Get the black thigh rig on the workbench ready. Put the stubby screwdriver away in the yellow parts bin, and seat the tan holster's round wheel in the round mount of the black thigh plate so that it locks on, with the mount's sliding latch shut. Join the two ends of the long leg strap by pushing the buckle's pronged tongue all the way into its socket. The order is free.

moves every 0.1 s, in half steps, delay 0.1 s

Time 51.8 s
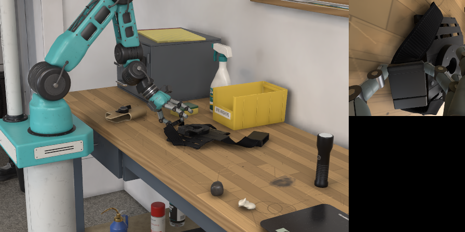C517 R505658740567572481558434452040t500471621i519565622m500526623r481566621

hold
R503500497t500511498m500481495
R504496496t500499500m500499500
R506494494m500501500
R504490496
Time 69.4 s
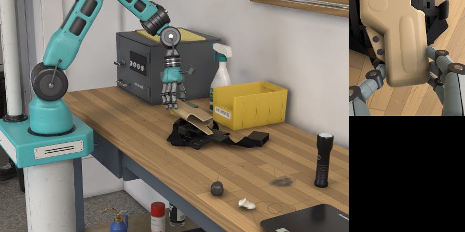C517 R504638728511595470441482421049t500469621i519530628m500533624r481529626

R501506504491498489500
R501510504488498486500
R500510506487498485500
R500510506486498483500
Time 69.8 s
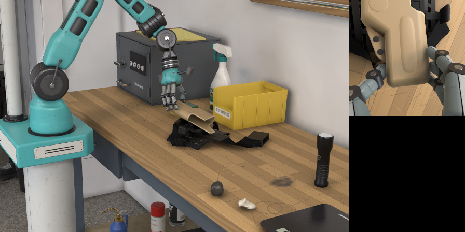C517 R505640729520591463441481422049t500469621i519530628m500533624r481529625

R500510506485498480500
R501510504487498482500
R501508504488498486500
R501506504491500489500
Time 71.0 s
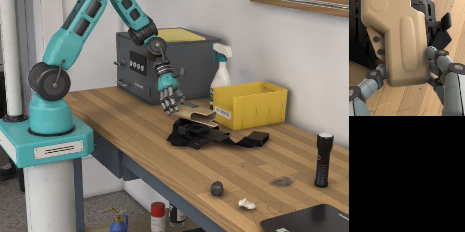C517 R505643730534581452440480423049t500469621i519530628m500533624r481529625

R503516500
R500514500
R500512500
R500510500
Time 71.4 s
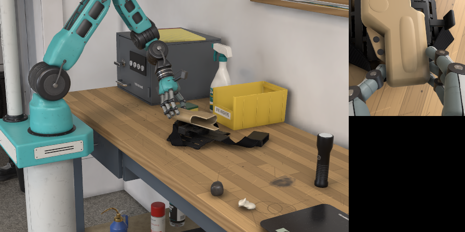C517 R506646730533581451439478424049t500469621i519530628m500533624r481529625

hold
hold
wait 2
R500502500
R500504500
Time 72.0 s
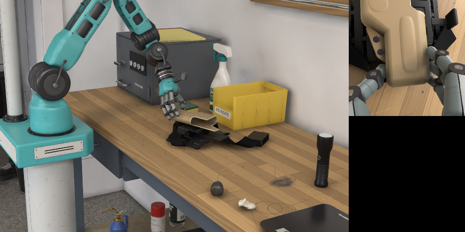C517 R506647730533581451439478424049t500469621i519530628m500533624r481529625

R500504500
hold
hold
hold
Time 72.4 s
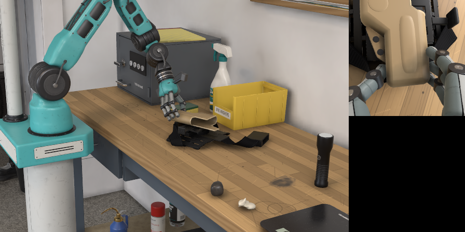C517 R506648730533580451439478424049t500469621i519530628m500533624r481529625

Rt500489500i500512499m500511500r500514500
Rt500475498i500517499m500517499r500518499
Rt500471496i500518498m500518498r500518499
Rt500481498i500506498m500508499r500509498
Rt500499500i500500498m500497499r500499499
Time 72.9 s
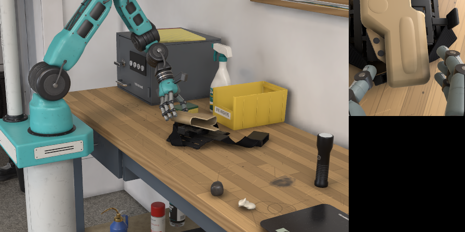C517 R506648730533580451439478424087t500447619i519546626m500549623r481547625

R500502500t500509502m500492500r500495499
Rt500510502i500498498r500495499
Ri500498498
Rt500504501i500497498m500498500r500498499
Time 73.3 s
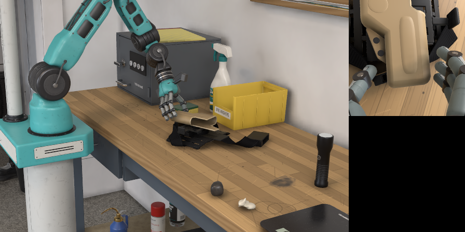C517 R506648730533580451439478424072t500455621i519542624m500541623r481541624

hold
hold
Rt500501500
R500496500
R499474501
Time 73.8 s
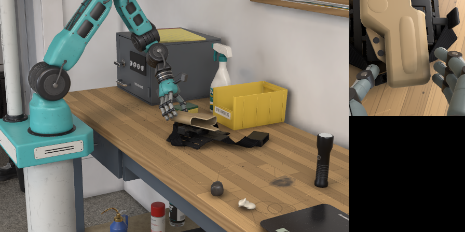C517 R506648730533580451439478424070t500456622i519540623m500541623r481540623

R499452501501500501500
R508442497509500505500
R521448487517502511500
R532466478526502514500
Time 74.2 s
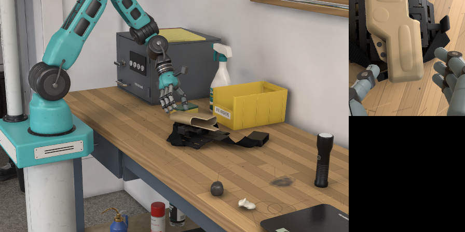C517 R507639730531583454439480423069t500457622i519540623m500541623r481540623

R541484475531502516500
R543490472536502518500
R542492474533502518500
R539492474531502516500
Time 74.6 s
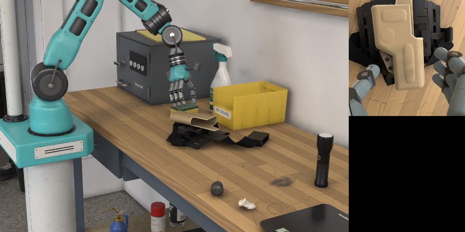C517 R515635725519595474439491421069t500457622i519540623m500541623r481540623

R535494478527502515500
R525496483520502511500
R515498490513500507500
R506500494
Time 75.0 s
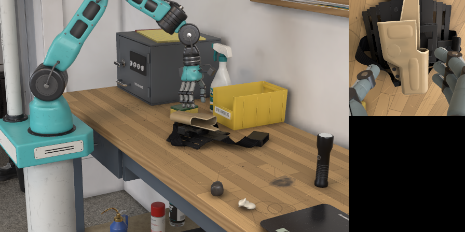C517 R521634721509599491439499421069t500457622i519540623m500541623r481540623

hold
hold
Rt500508500i500493500m500493500r500492500
Rt500524500i500485500m500486500r500486501
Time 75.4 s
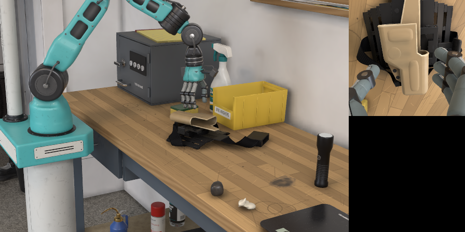C517 R521634721509599493439500421067t500458622i519539623m500539623r481539623

Ri500487501m500487501
Rt500521500i500488501m500488501r500488501
Ri500488500m500489500r500488500
Ri500488499m500488499r500488499
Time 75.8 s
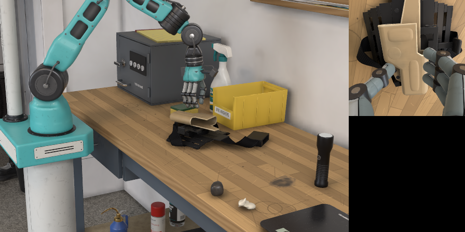C517 R521634721509599493439500421029t500481622i519524624m500524624r481523624

Ri500490499m500490499r500490499
hold
Rm500496500
hold
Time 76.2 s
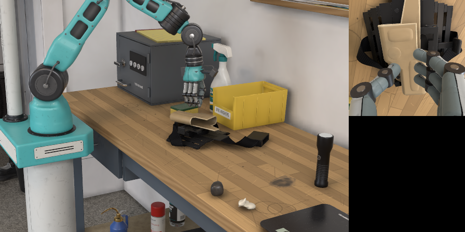C517 R521634721509599493439500421015t500484622i519514623m500514623r481514623

hold
hold
R507516498504500504500
R513534496509500508500
R511536494506500508500
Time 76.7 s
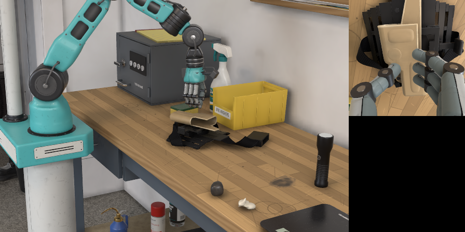C517 R522638720506600496439500421015t500484622i519514623m500514623r481514623

R506526497504500504500
R501520501
R501518499
R500516500
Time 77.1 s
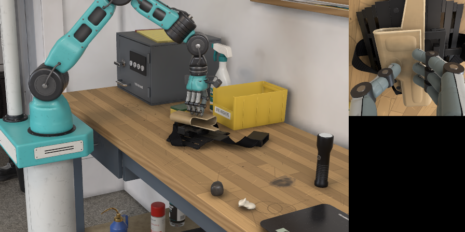C517 R523643720504600498439500421015t500484622i519514623m500514623r481513623

R500516500
R500520500r500502501
R500526500t500501500r500502502
R500526500499500501500r500503503
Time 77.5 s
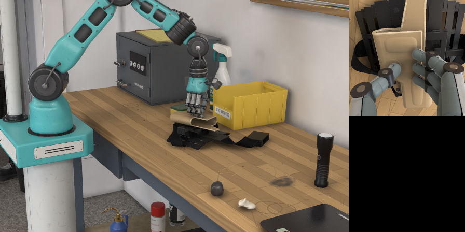C517 R523643720504600498439501421014t500485622i519514623m500514623r481513622

Rt500501500r500501503
Rr500500503
hold
hold
R500528500t500499500r500502501
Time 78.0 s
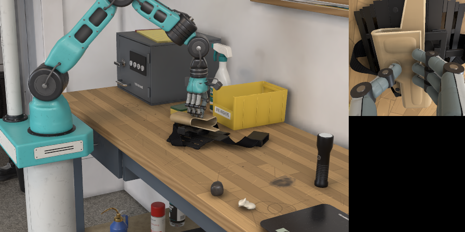C517 R523644720503600498439500421013t500485621i519514623m500513623r481512622

R500534500t500499501m500502501r500503502
Rt500498502r500505503
Rm500503502r500504503
Rt500497503r500502503
Rm500503502r500501503
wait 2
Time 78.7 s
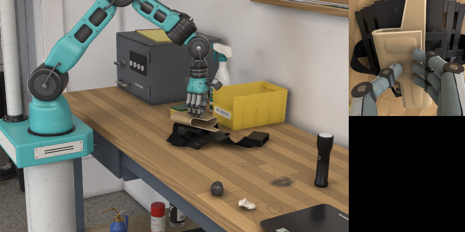C517 R523644720503600498439501421013t500486622i519514623m500514623r481513622

R499510501
R496486499
R488470486499500496500t500498500m500500499r500502501
R478462471503500491500
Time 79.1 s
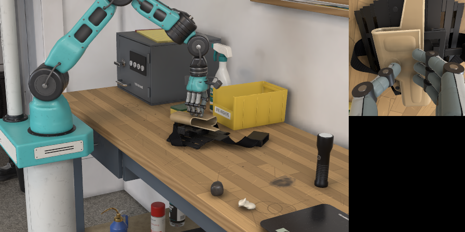C517 R522641719504600498439500421017t500484623i519514623m500515624r481514624

R464478454505502489500t500501498m500498499r500500499
R452498443505502486500t500501499
R449512437505500486500
R452516440505500486500
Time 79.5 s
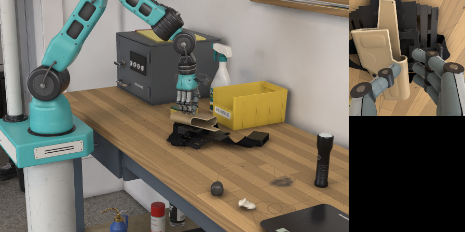C517 R515639709512599501439508421014t500485622i519514623m500514623r481514623

R464530454504502490500
R478544474503502494500
R491552489
R497546497
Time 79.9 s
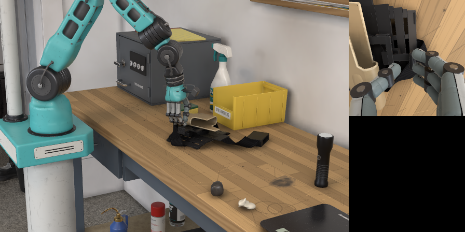C517 R508647701518598504439514422014t500485622i519514623m500513623r481514623

R500540500
R501534501
R504526504
R504524507t500499501
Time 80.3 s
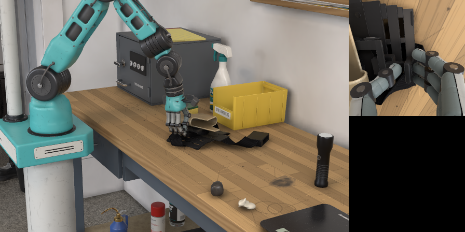C517 R508653701519598504439515422012t500487620i519514623m500514623r481514623

R509522511t500497502
R512522517t500494505
R515522520t500490506m500497499r500499500
R512520517m500495499r500498499
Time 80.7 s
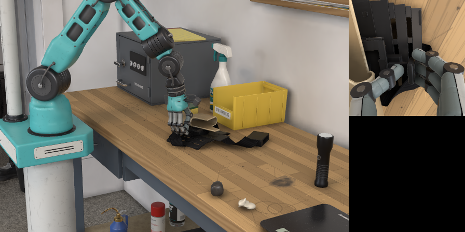C517 R511653704519598504439515422012t500488620i519514623m500515623r481514623

R509516514t500489506m500494498r500497499
R506510508t500488506m500494498r500499500
R501498501t500487505m500496499
R496484496m500498500r500501500
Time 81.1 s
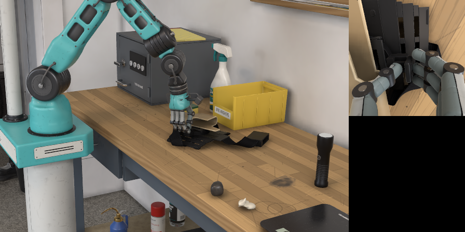C517 R512652706519598504439515422013t500483624i519514623m500510622r481513623

R496464493t500491502m500502501r500501500
R496446493t500503498m500503501
R496446496t500507497m500503501
R497456497t500508496
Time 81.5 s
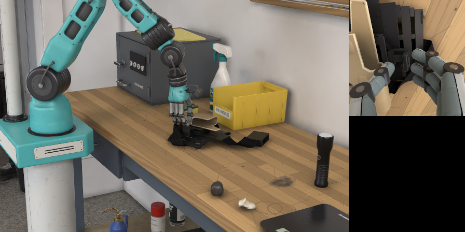C517 R511643704518598504439514422019t500479624i519514623m500512623r481514623

R499474499t500506497
Rm500501500
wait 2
Rt500498501i500502501m500503501r500503501
Rt500490503i500513503m500514503r500513503
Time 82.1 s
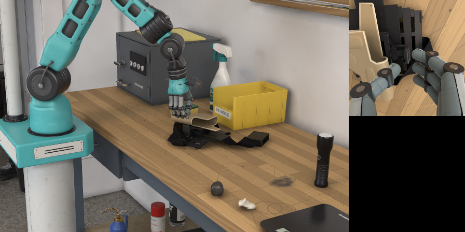C517 R511639704518598504439514422015t500484622i519514623m500514623r481514623

Rt500472505i500531504m500529504r500531504
Rt500459501i500534502m500536502r500537502
Rt500462498i500529499m500531499r500529499
Rt500474495i500520496m500523495r500519496
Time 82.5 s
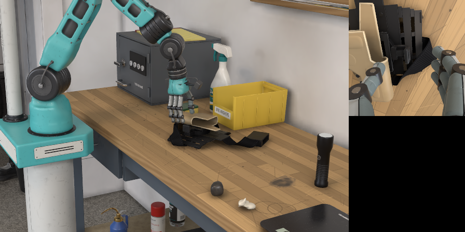C517 R511639704518598504439514422084t500451626i519547627m500549628r481549627

Rt500486496i500515496m500514496r500514496
Rt500492497i500510497
hold
R504498487500502500500t500501499i500497499m500497499r500497499
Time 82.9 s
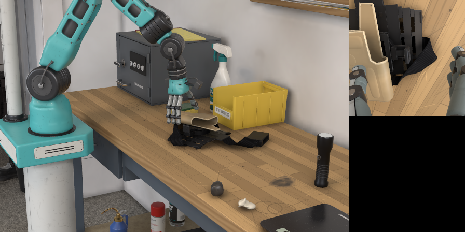C517 R511639704518598504439514422106t500437622i519562623m500563624r481562623

R508498466499508499500t500506500i500492500m500493500r500492500
R513496440497516497500t500509500i500490500m500491500r500490500
R520492419497524497500t500510499i500490499m500490499r500490499
R525492405497528497500t500509499i500490499m500490499r500490499
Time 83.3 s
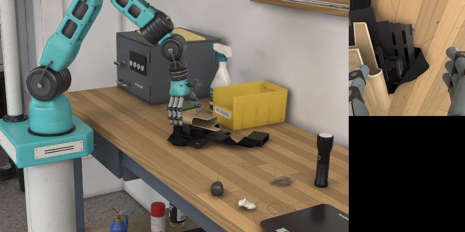C517 R513638693520598500431514429092t500446623i519551623m500552624r481551624

R526492398497528497500t500507499i500489499m500490499r500489499
R523492398497528497500t500506499i500489500m500490500r500489500
R522494396496530496500t500506499i500494500m500489500r500494500
R522498396496530496500t500507500i500494501m500494501r500494501
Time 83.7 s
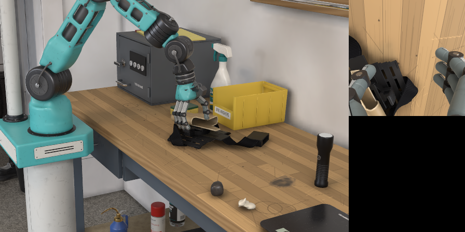C517 R518637671521598494418514445072t500453622i519539623m500540623r481539623

R522502399496530496500t500509500m500495500r500495500
R521504398496530496500t500505500i500499500m500499500r500499500
R518508398496530496500t500506501i500495500m500494500r500495500
R516512396496530496500t500499500i500499500m500499500r500499500
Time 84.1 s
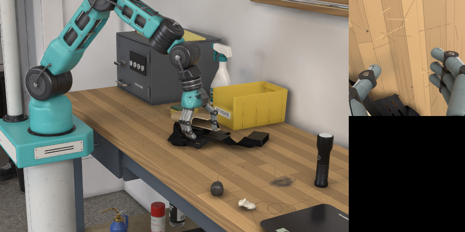C517 R522638649522597486408516464061t500460622i519536623m500535623r481536623

R515516398497530497500t500502500i500499500m500499500
R514520399497530497500i500499500m500499500r500499500
R512524398496530496500t500514498i500493499m500493499r500493499
R512522401496530496500t500501500i500501500m500501500r500501500
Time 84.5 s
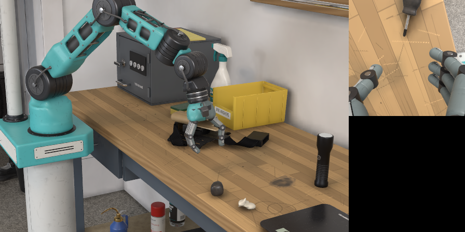C517 R525641630520596481403517482058t500461622i519534623m500534623r481534623

R511522405496528496500t500501500i500501500m500502500r500501500
R510518421496524499500i500504500r500503500
R506514442496518499500i500502500
R504508467497510497500r500501500
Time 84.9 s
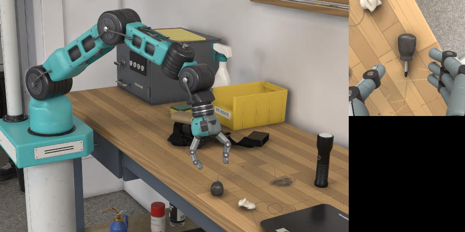C517 R527646611518595474402519502055t500465622i519534623m500534623r481534623

R501502484499504499500
R500500497
hold
hold
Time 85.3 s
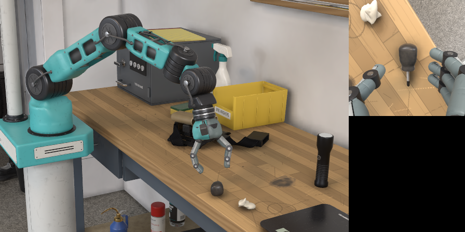C517 R527646609518595473402519503055t500464622i519535623m500534623r481534623

R507514498501504504500
R511528497503508511500
R515540495505508515500
R515542493502510516500
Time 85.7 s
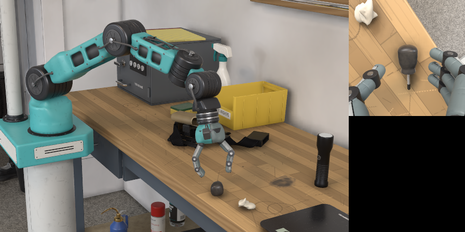C517 R529651608510596475401513508055t500464622i519535623m500534623r481534623

R510544496503508511500
R506540500
R501532499500500503500
R501526501499500501500
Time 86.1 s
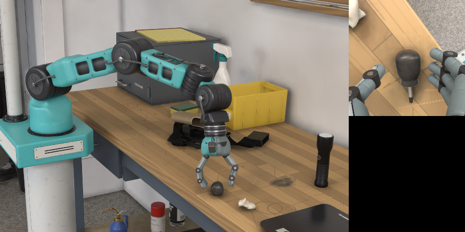C517 R530659607504597476401507511055t500464622i519535623m500534623r481534623

R501516501
R500506500
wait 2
Rt500503500i500496500m500496500r500497500
Rt500505500i500495500m500495500r500495500
Ri500495500m500495500
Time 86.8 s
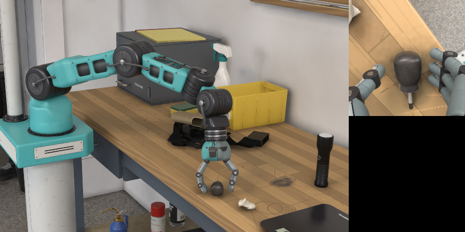C517 R530661608504597475401507512053t500465622i519533623m500533623r481534623

Rt500505500i500495500m500495500r500495501
Rt500505500i500495500m500495500r500495501
Rt500505500i500495500m500495500
Rt500505500i500495500m500495500r500495500
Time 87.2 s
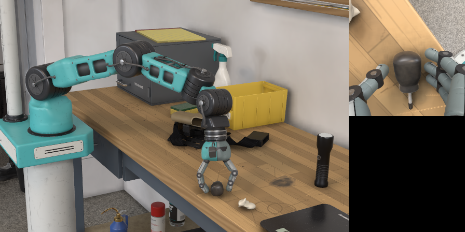C517 R530661608504597475401507512043t500470622i519528623m500528623r481531623

Rt500505500i500495500m500495500r500495500
Rt500505500i500495500m500495500r500495500
Rt500505500i500495500m500495500r500495500
Rt500503500i500495500m500499500r500495500
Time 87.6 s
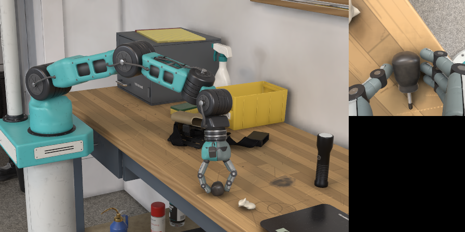C517 R530661608504597475401507512032t500475622i519522623m500522623r481527623

Rt500500499i500495500r500495500
Ri500500499r500495500
Ri500501500r500495500
Rr500495500
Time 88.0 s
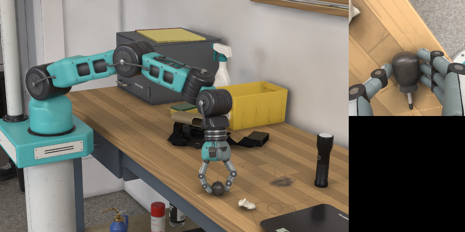C517 R530661608504597475401507512033t500475622i519520623m500522623r481522623

Rt500500501r500495500
Rr500495500
Rr500495500
Rt500501500i500499500r500499500
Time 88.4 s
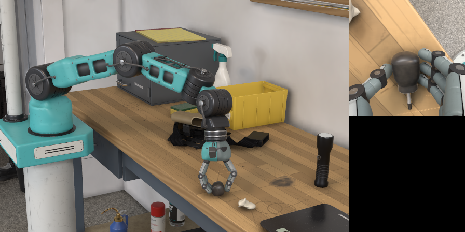C517 R530661608504597475401507512033t500474622i519521623m500522623r481517623

Rt500508498i500496499m500496499r500498499
Rt500514496i500493498m500493498r500495498
Rt500517494i500491497m500491497r500493497
Ri500492498r500492498
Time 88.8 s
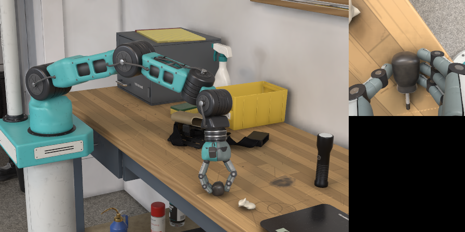C517 R530662608504597475401507512030t500477622i519519623m500521623r481517623

Rt500516495i500492498m500490498r500491498
hold
Rr500491497
hold
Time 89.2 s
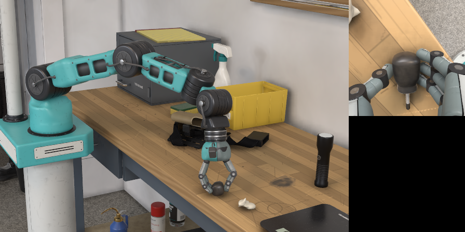C517 R530662608504597475401507512029t500477621i519519623m500521623r481516623

hold
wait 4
R496478504499500499500
R490452507497500497500
R486426514497500494500
